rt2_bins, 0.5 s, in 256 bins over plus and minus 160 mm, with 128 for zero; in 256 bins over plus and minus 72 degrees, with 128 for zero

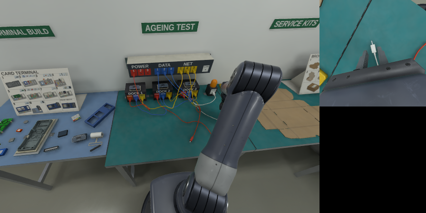R 431 -327 46, -24 -25 -94, -75 66 2, 29. Base. Head -6 47. Camera 20 144 654, 68 -7 -73, -10 -99 0

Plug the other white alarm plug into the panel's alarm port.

0 126 127 118 128 127 125 187 128 128 128 128 128
